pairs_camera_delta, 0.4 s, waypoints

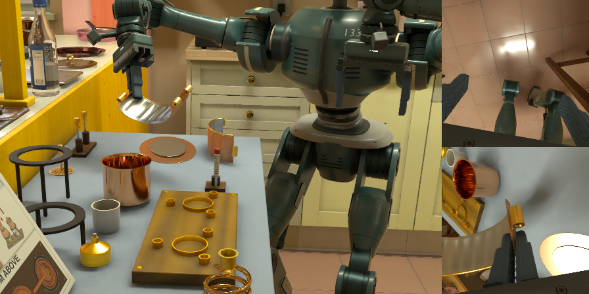R -184 -113 1216, 12 95 -28, -56 30 77, 4. L 289 -82 1087, -2 95 31, -90 -15 41, 110. Base. Camera 427, 2 -95 -31

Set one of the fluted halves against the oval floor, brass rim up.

R: position x=+26 y=-28 z=+56 rotation rx=+13.5 ry=+16.3 rz=-13.7 grip=-4 | L: position x=+0 y=+0 z=+0 | base forward=+0 left=+0 turn_left=+0.0
